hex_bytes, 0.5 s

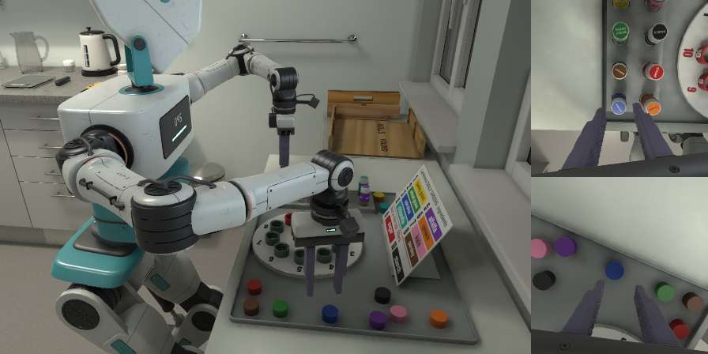R 108 573 664, 0 100 0, -99 0 -12, 46. L 48 532 1166, -1 100 0, 3 0 -100, 41. Base. Camera 642, -1 44 90, 100 1 0

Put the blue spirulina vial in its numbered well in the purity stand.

8F679E8A5800803903A35800800800800800800AD4800800800
